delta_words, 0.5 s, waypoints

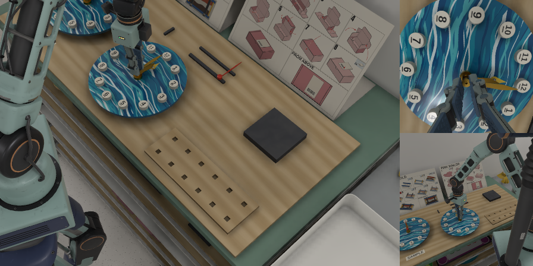R -175 1102 976, 0 100 0, 41 0 91, 13. Base. Camera 1192, 0 83 56, 100 0 0

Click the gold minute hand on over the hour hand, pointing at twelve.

R down 6 close 13 B500500500
